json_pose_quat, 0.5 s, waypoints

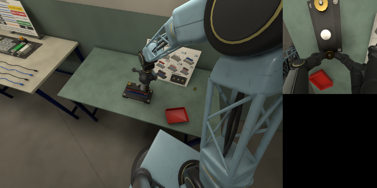R 407 455 142, 0 0 -100, 100 7 0, 22, tips 0 -24 175, 30 114 166, 0 22 178, -30 112 167. Camera -2 240 821, 43 27 -86, 53 -85 0
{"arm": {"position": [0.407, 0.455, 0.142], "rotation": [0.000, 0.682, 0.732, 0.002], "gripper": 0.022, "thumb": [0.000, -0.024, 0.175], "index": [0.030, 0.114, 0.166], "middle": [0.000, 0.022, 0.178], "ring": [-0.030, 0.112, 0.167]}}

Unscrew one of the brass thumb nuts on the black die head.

{"arm": {"position": [0.408, 0.455, 0.143], "rotation": [-0.002, 0.261, 0.965, 0.001], "gripper": 0.007, "thumb": [0.000, -0.019, 0.174], "index": [0.030, 0.107, 0.170], "middle": [0.000, 0.013, 0.175], "ring": [-0.030, 0.108, 0.169]}}
